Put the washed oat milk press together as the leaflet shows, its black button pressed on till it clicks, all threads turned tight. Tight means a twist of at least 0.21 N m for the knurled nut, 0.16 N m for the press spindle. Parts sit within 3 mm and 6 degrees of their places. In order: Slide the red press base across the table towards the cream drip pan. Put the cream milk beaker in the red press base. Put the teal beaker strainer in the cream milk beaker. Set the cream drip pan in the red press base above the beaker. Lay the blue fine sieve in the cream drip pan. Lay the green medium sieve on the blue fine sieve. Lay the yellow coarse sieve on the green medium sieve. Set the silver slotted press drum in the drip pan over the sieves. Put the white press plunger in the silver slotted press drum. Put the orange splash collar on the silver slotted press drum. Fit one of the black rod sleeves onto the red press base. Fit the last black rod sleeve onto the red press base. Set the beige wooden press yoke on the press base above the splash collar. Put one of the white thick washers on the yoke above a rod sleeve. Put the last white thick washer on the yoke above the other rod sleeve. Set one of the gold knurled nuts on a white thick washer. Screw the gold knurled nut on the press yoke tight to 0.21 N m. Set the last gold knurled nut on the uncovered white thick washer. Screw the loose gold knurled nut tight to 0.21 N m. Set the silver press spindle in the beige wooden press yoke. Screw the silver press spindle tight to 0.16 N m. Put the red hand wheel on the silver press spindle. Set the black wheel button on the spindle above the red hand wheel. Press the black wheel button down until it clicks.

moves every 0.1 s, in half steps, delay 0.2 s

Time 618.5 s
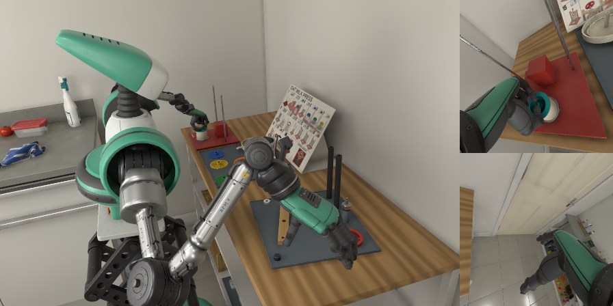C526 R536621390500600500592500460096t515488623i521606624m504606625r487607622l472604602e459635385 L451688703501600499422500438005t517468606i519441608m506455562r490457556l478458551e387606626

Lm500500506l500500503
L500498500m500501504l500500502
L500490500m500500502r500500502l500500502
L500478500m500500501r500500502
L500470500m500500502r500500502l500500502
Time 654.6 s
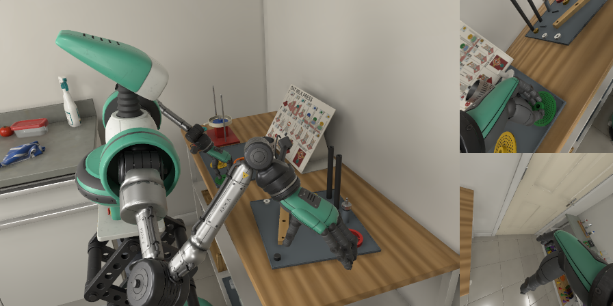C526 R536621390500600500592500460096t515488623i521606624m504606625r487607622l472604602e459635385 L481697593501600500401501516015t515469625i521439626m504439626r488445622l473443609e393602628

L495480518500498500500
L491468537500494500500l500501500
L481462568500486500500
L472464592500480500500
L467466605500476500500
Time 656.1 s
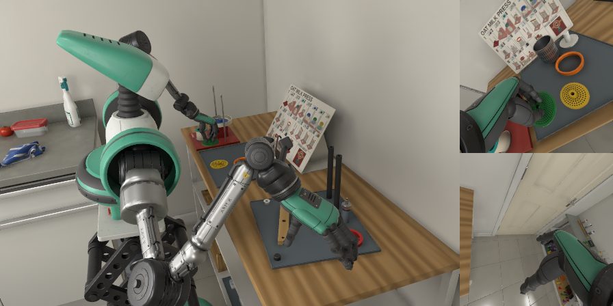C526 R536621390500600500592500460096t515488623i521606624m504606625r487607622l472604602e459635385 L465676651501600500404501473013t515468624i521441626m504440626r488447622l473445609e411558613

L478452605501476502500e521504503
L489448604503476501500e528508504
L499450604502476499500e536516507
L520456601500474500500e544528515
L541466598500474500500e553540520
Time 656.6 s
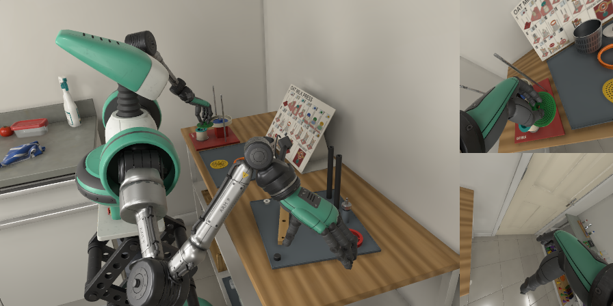C526 R536621390500600500592500460096t515488623i521606624m504606625r487607622l472604602e459635385 L459665678500600500412500453013t515468624i521441626m504440626r488447622l473445609e416559613

L561486589502476499500
L569504578501478497500
L565520560501480497500
L552528542502484499500e538562520
L533530524502490499500e516546517
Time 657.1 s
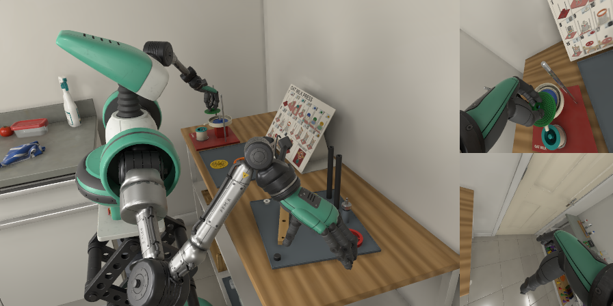C526 R536621390500600500592500460096t515488623i521606624m504606625r487607622l472604602e459635385 L469659702500600499424499436013t515468624i521441626m504440626r488447622l473445609e431571618

L517524512e502530514
L504514505
hold
L500500500
hold
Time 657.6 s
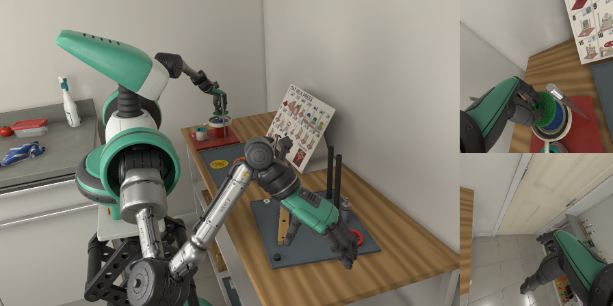C526 R536621390500600500592500460096t515488623i521606624m504606625r487607622l472604602e459635385 L477665709500600500429500430013t515468624i521441626m504440626r488447622l473445609e436581621

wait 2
L497500499
L495502498
L490504498498500501500
L493506499t503482494m501507497
L496506500
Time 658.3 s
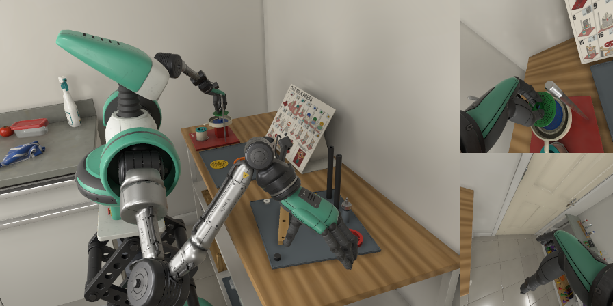C526 R536621390500600500592500460096t515488623i521606624m504606625r487607622l472604602e459635385 L477665709500600500429500430013t515468624i521441626m504440626r488447622l473445609e436581621

L497508499
L497508499
L500510500
L500510500
L500510500
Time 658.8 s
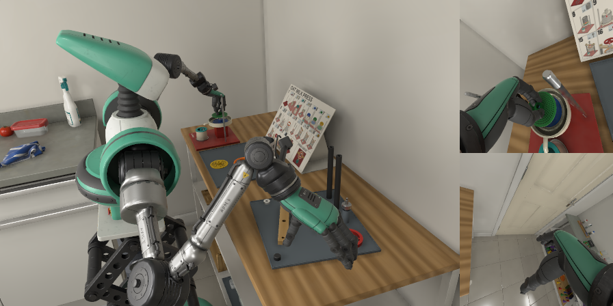C526 R536621390500600500592500460096t515488623i521606624m504606625r487607622l472604602e459635385 L476667709500600499429499430013t516468624i521440626m504440626r488447622l473445609e435582622

L500512500
L500510500
L499510498
L499510498
L500510500
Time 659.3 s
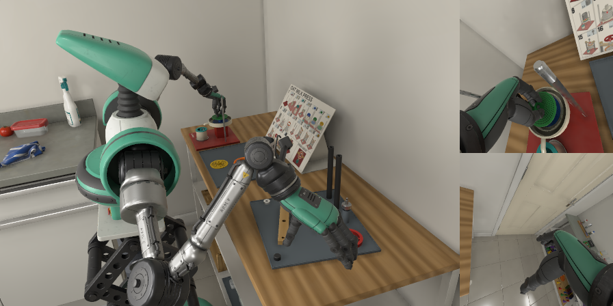C526 R536621390500600500592500460096t515488623i521606624m504606625r487607622l472604602e459635385 L476670709500600499429499430013t516468624i521440626m504440626r488447622l473445609e435584622

L500510500
L500510500
L499510498t501483495i499512496
L500508500
L500506500
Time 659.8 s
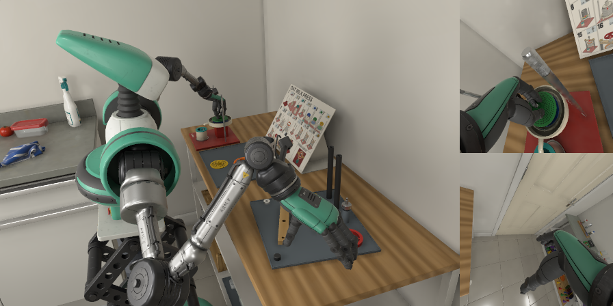C526 R536621390500600500592500460096t515488623i521606624m504606625r487607622l472604602e459635385 L476673709500600499429499430013t516468624i521440626m504440626r488447622l473445609e435585623

hold
L499502498
hold
hold
Lt501488496i500508497m500504498
L500500500t500497500i500502500m500501500
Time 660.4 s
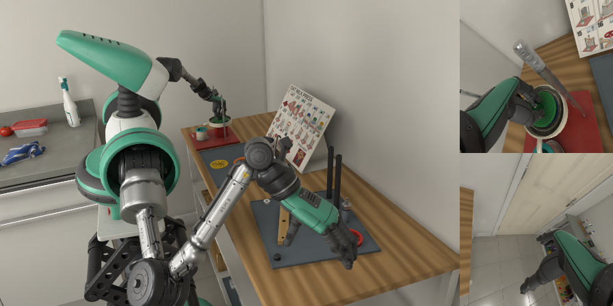C526 R536621390500600500592500460096t515488623i521606624m504606625r487607622l472604602e459635385 L476674709500600500429500430014t515469624i521441626m504440626r488447622l473445609e435586623

Lt500501500i500499500m500499500r500499500l500499500
L501496497t500502500i499498500m500499500r500498500l500498500
L500480496i500498500m500498500r500497500l500497500
L495458489t500502500i500498500m500498500r500497500l500497500
L475448465t500506500i500493500m500494499r500491500l500492500
L454454438500498500500t500509500i500490499m500490499r500486500l500487500
L434478425t500506499
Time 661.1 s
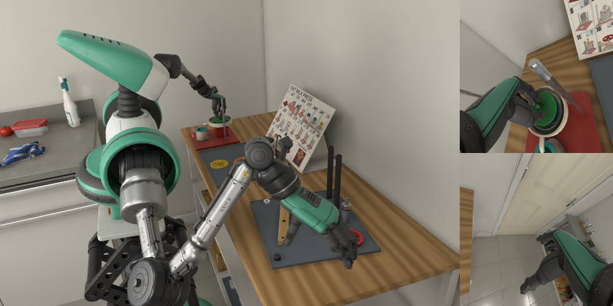C526 R536621390500600500592500460096t515488623i521606624m504606625r487607622l472604602e459635385 L475668707500600499429500430019t515471625i521438626m504437626r488444622l473442609e435582622

L426504422t500503500m500496500r500490500l500490500
L435526416l500494500
L454536409
L476538401
L496536396499498503500
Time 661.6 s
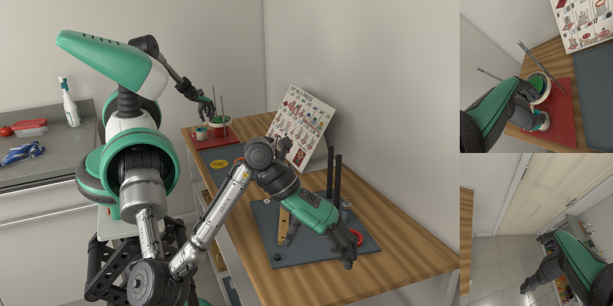C526 R536621390500600500592500460096t515488623i521606624m504606625r487607622l472604602e459635385 L460667687501600500429500429036t515479625i521428625m504428625r488429622l472427609e417563616

L514532397
L524532399
L533530399
L535530400
L539530403
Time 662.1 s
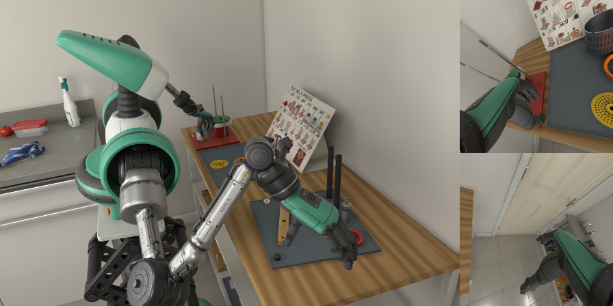C526 R536621390500600500592500460096t515488623i521606624m504606625r487607622l472604602e459635385 L462676660500600500430500429036t515479625i521428625m504428625r488428622l472426609e398563615

L542530404
L543530407
L539532418500498500500
L530530440
L518522463
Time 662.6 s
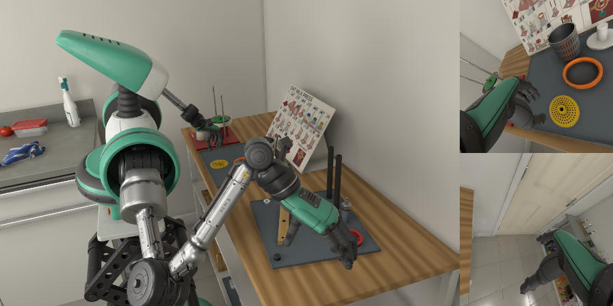C526 R536621390500600500592500460096t515488623i521606624m504606625r487607622l472604602e459635385 L473683635500600500430500429036t515479625i521428625m504428625r488428622l472426609e394574621

L507512481
hold
L500500500
hold
hold
L497518503
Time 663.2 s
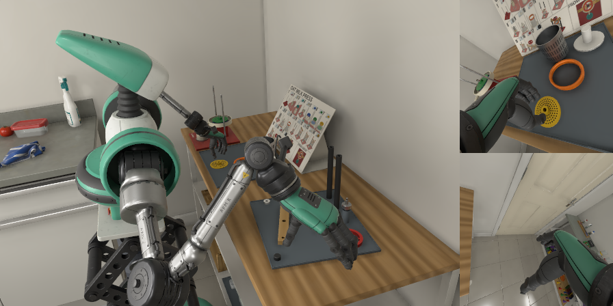C526 R536621390500600500592500460096t515488623i521606624m504606625r487607622l472604602e459635385 L476687628500600500430500428036t515479625i521428625m504428625r488428622l472426609e395584625

L495534504
L495542503
L497538503
L498530501
L500520500502500499500
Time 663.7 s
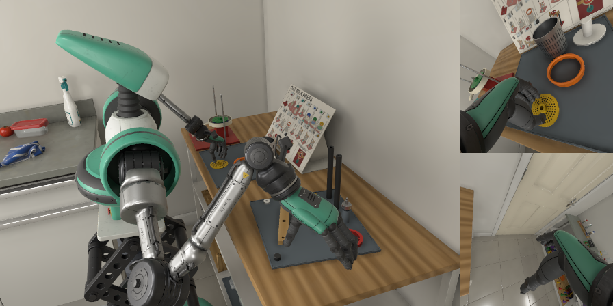C526 R536621390500600500592500460096t515488623i521606624m504606625r487607622l472604602e459635385 L475694629500600499430500428036t515479625i521428625m504428625r488428622l472426609e395588626

L500508500
hold
L500502500
hold
Lt500495500i500502500m500503500r500504500l500503500
L500500500t500493500i500505500m500505500r500506500l500505500
Lm500505500
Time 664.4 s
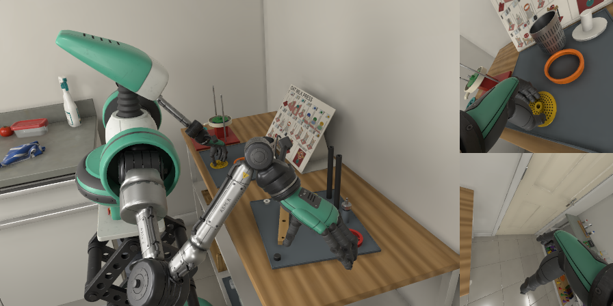C526 R536621390500600500592500460096t515488623i521606624m504606625r487607622l472604602e459635385 L475697629500600500430500428035t515478625i521428625m504428625r488428622l472426609e395593627

Lt500494500i500505500m500505500r500506500l500505500
Lt500494500i500505500m500505500r500506500l500505500
Lm500505500r500506500l500505500
Lt500494500i500505500m500506500r500506500l500505500
Lt500494499i500505500m500506500r500505500l500505500
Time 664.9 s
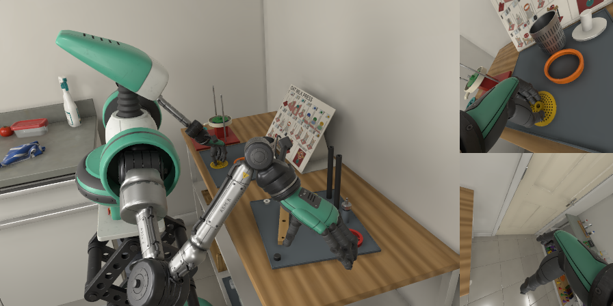C526 R536621390500600500592500460096t515488623i521606624m504606625r487607622l472604602e459635385 L475697629500600500430500428022t515471625i521435625m504435626r488436622l472433609e395593627

Lt500498499i500503500m500501499l500505500
Lt501492498i500503499m500502499l500504500
L500500500t501485495i500505498m501503498
L500496500t502480493i499508497m501505498
L499492503t502482494
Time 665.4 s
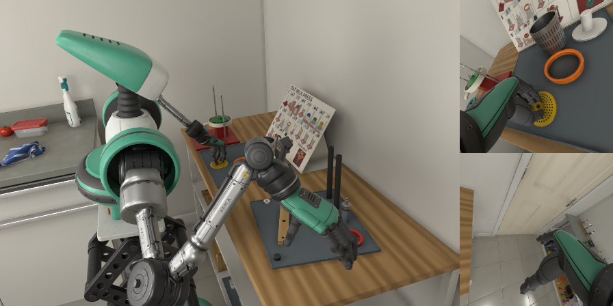C526 R536621390500600500592500460096t515488623i521606624m504606625r487607622l472604602e459635385 L475697629500600500430500428016t515469625i521438626m504439626r488443622l472440609e395593627

L496478511i499510496m500507497r500501500l500501500
L489464525t501484495
L480450551i500510497
L470444573500502500500e498410468
L467442586e500412462
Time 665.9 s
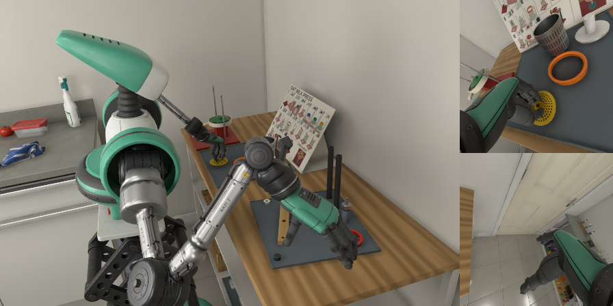C526 R536621390500600500592500460096t515488623i521606624m504606625r487607622l472604602e459635385 L474693631500600500430500428013t515466624i521438625m504439626r488444622l472442609e395587626

L466444588e506424464
L467444590e513436466
L468444592e525442469
L469450591e540450473
L475448593
